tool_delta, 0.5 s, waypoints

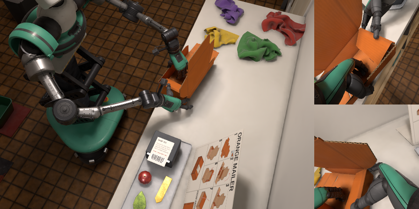R 102 1214 828, 27 53 80, 82 31 -48, 96, tips 26 -15 122, 20 102 126, 4 132 119, -12 54 123, -18 34 83. L 86 1248 984, -17 97 17, -66 -24 71, 44, tips 15 -19 125, 20 -81 125, 4 -76 125, -12 -71 121, -27 -73 109. Base. Camera 2073, 0 84 54, 100 0 0

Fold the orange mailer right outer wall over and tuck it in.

R492503509499499500500t481513501i499498501m500500500r500502501l500500500 L500500498498500500496t500499500i501505501m500501500r500500500l500500500 B500500500
